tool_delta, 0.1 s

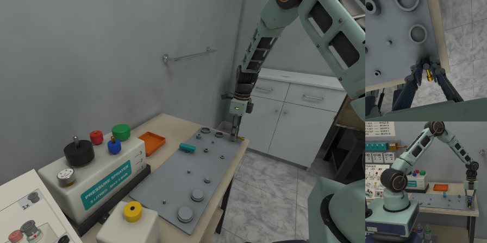R 252 433 688, 1 100 0, 52 0 86, 21. Base. Camera 1232, 2 47 88, 100 -3 0

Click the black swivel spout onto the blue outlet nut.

R501498483500500500489 B500500500
